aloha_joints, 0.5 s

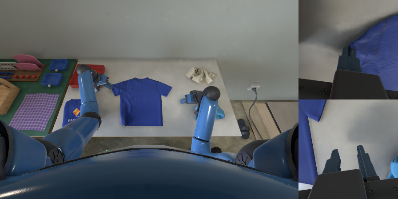R joints 14 -3 119 20 -102 -12, 454 -229 79, 28 28 -92, 12 -96 -26, 35. L joints 18 26 71 26 -98 -15, 594 285 36, 12 -41 -90, -3 -91 41, 2. Torso joints 657. Base. Camera 94 0 784, 47 0 -88, 1 -100 0
[0.320, 0.461, 1.240, 0.446, -1.707, -0.264, 0.02, 0.241, -0.052, 2.078, 0.357, -1.788, -0.203, 0.37, 0.657, 0.000, 0.000, 0.000]

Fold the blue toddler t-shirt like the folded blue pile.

[0.274, 0.440, 1.346, 0.377, -1.747, -0.206, 0.00, 0.242, -0.052, 2.078, 0.357, -1.788, -0.204, 0.37, 0.657, 0.000, 0.000, 0.000]
